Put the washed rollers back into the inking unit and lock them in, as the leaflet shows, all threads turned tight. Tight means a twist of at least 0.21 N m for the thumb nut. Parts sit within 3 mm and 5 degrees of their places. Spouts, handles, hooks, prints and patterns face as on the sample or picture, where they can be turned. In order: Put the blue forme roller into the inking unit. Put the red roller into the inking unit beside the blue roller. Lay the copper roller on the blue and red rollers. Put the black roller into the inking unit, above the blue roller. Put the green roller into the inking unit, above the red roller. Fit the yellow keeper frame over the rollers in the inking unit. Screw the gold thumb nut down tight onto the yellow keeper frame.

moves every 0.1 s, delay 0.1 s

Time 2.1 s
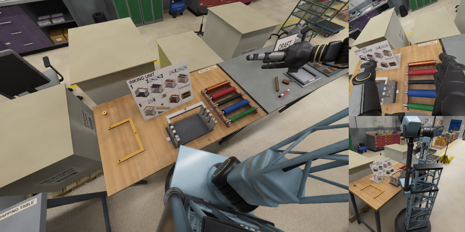C561 R609593386443554562582539542152t500408676i530590678m500590678r470590678e577502268 E515561

hold
E506500
E522500
E546500
E574500
E601499
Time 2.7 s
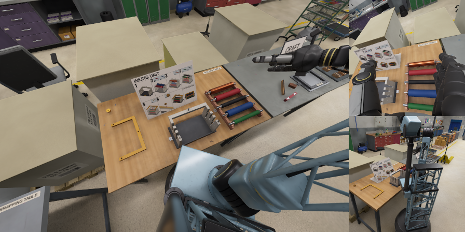C561 R619593378448554566585539536152t500408676i530590678m500590678r470590678e579502263 E519561

E625499
E646499
E663499
E674499
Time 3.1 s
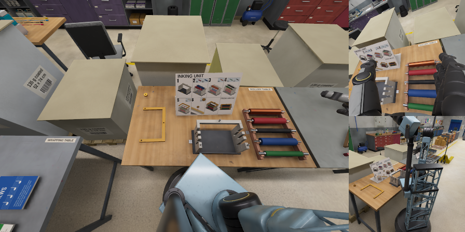C561 R672593308483554583592539493152t500408676i530590678m500590678r470590678e584502224 E546560

E679499
E679499
E673499
E662499
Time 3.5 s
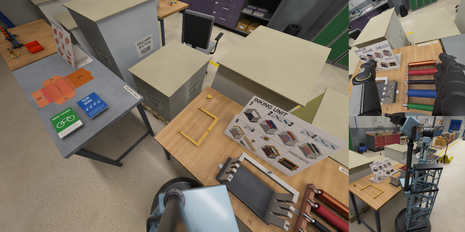C560 R678593174544554572563539433152t500408676i530590678m500590678r470590678e556502171 E588560

E646500
E625500
E600500
E571500
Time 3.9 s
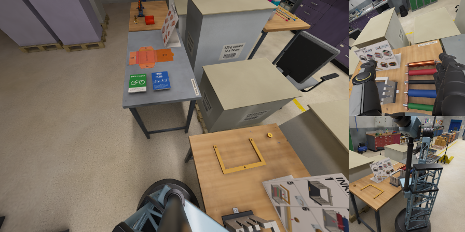C560 R606593079578554531510539408152t500408676i530590678m500590678r470590678e508502151 E626560

E542500
hold
hold
hold
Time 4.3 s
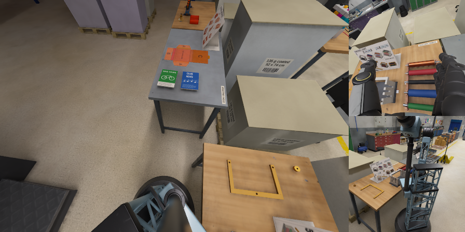C560 R566593058583554511487539409152t500408676i530590678m500590678r470590678e487502152 E640560

hold
hold
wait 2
B494500502
B482500506
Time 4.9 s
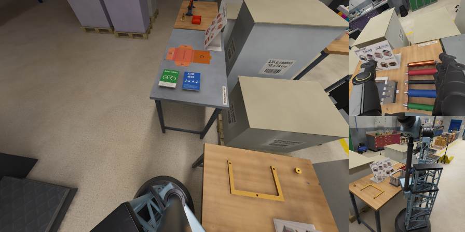C560 R564593058584554510486539409152t500408676i530590678m500590678r470590678e487502152 E640560

B469500512
B457499516
B448499520
B441499521
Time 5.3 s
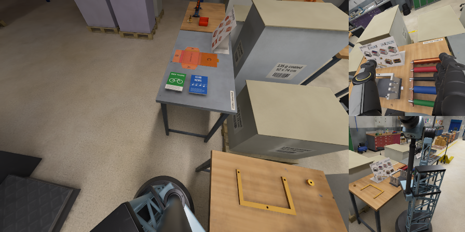C560 R564593058583554511487539409152t500408676i530590678m500590678r470590678e488502150 E640560

R499499501 B436499523
B434498524
B434498524
B438499521
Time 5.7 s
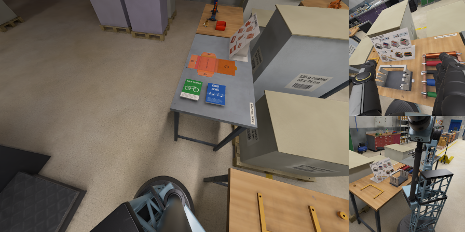C560 R564593058584554511486539409152t500408676i530590678m500590678r470590678e489502149 E640560

B444499518
B453499517
B464499514
B477500508
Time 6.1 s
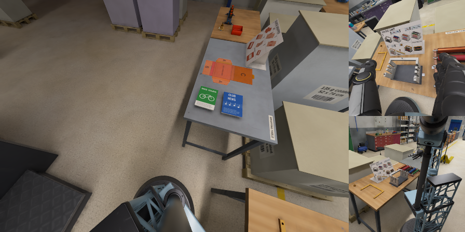C560 R564593058584554510486539409152t500408676i530590678m500590678r470590678e488502150 E640560

B489500503
hold
hold
hold
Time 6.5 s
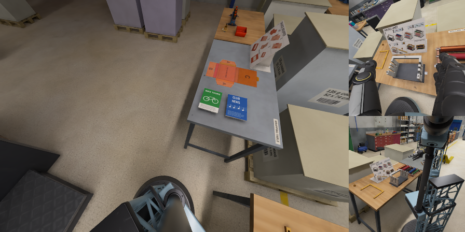C560 R564593058584554510486539409152t500408676i530590678m500590678r470590678e487502152 E640560

hold
E499500
E490499
E473498
E449497
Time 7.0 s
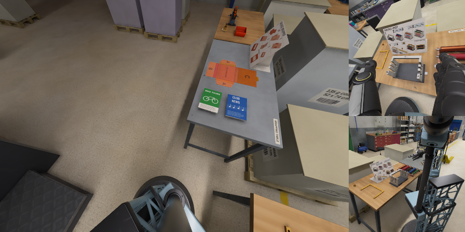C560 R566593059583554511487539409152t500408676i530590678m500590678r470590678e487502152 E640560

E422495
E396494
E372492
E352491
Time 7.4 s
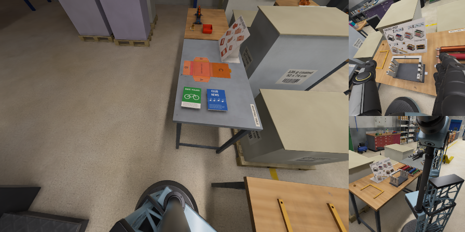C559 R610593082577554533512539409152t500408676i530590678m500590678r470590678e510502151 E624559

E336490
E324490
E318490
E316489
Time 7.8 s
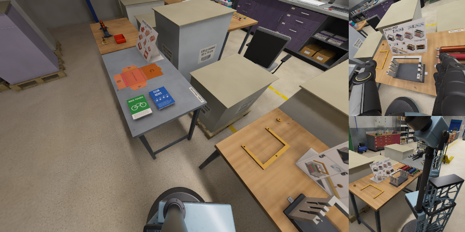C557 R680594179541554573565539435152t500408676i530590678m500590678r470590678e558503172 E586557

E320489
E328490
E341491
E359492
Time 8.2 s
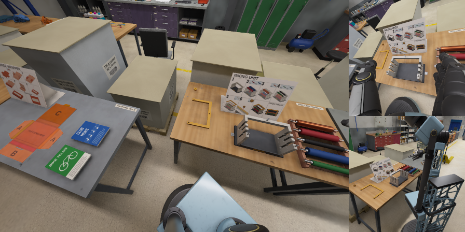C555 R668595317479554581592539498152t500408676i530590678m500590678r470590678e584503227 E543554

E380493
E405494
E432496
E460497
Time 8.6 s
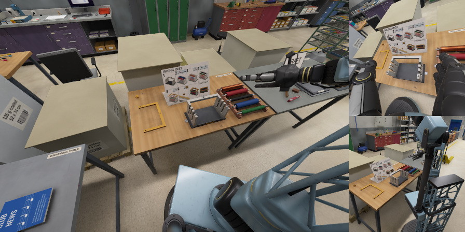C553 R599595390439554558579539547152t500408676i530590678m500590678r470590678e574504271 E511553

hold
hold
hold
hold
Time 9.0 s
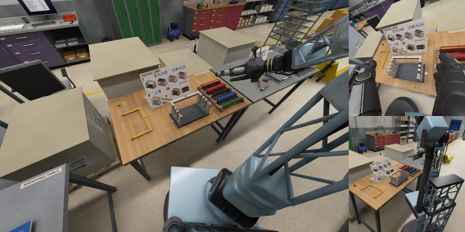C552 R576596402432554549572539557152t500408676i530590678m500590678r470590678e568504280 E503552

hold
hold
R504505505503497495500t500501500i500499500m500499500r500499500
R509512511505493489500t500505500i500495500m500495500r500495500
R515520519507489483500t500508500i500492500m500492500r500492500
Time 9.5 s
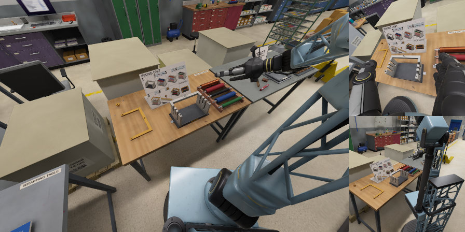C552 R577597404433556549572534561152t500408676i530589678m500589678r470589678e569504281 E503552

R520526524509486479500t500510500i500490500m500490500r500490500
R524531528509484476500t500510499i500490499m500490499r500490499
R525533530508483475500t500509499i500490499m500490499r500490499
R525533531507482475500t500507500i500490500m500490500r500490500
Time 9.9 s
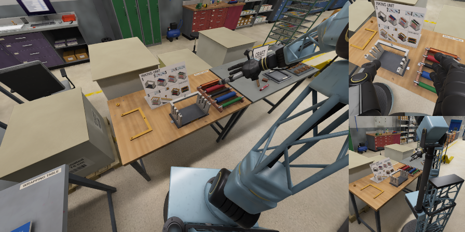C552 R585609414442569543563504578133t500420676i530576678m500576678r470576678e574507291 E503552

R525533530507481475500t500506500i500489500m500489500r500489500
R525533530506479476500t500506500i500489500m500489500r500489500
R524533531504478477500t500507500i500488500m500488500r500488500
R524535531504478478500t500508499i500489500m500489500r500489500
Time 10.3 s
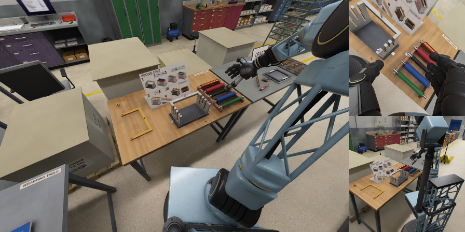C552 R596623426457583535534479592113t500427676i530564678m500564678r470564678e581513305 E503552

R523536530504478479500t500509499i500495500m500495500r500495500
R521538526502477479500t500509500i500495500m500495500r500495500
R519540524500476479500t500510500i500496500m500496500r500496500
R514541519498476479500t500510500i500496500m500496500r500496500
